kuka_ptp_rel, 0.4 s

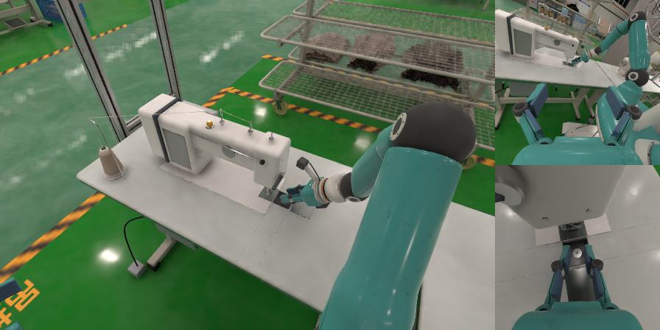R joints 67 21 122 86 35 27, 366 -525 710, 71 4 -70, 6 -100 0, 23. L joints 9 28 107 60 81 65, 448 66 938, -10 -99 -13, -94 5 33, 96. Torso joints 378. Camera 116 -60 1357, 47 -52 -71, -74 -67 0

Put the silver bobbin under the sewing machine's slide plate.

R: PTP_REL {A1 11.28, A2 -2.86, A3 0.50, A4 -11.78, A5 4.98, A6 2.86}
L: PTP_REL {A1 0.00, A2 0.09, A3 -0.12, A4 0.00, A5 0.01, A6 0.05}
